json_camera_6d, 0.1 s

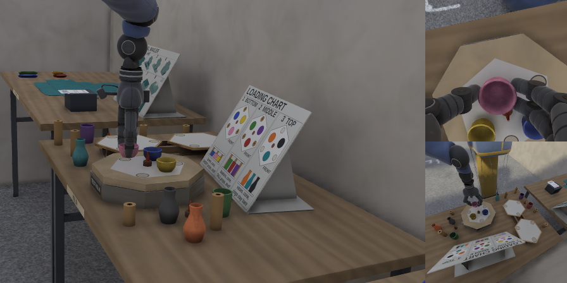R -225 13 1416, -8 97 24, -21 -25 94, 42, tips 0 -32 176, 15 31 178, -15 33 178. Base. Camera 507, 7 -97 -25
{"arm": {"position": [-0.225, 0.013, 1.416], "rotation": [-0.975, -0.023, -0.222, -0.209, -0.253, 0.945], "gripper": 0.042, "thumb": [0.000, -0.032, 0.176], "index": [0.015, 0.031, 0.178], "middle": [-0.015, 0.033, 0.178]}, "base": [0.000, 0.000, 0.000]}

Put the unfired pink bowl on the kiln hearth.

{"arm": {"position": [-0.228, 0.034, 1.425], "rotation": [-0.974, -0.016, -0.227, -0.215, -0.260, 0.941], "gripper": 0.027, "thumb": [0.000, -0.022, 0.173], "index": [0.015, 0.023, 0.175], "middle": [-0.015, 0.023, 0.176]}, "base": [0.000, 0.000, 0.000]}
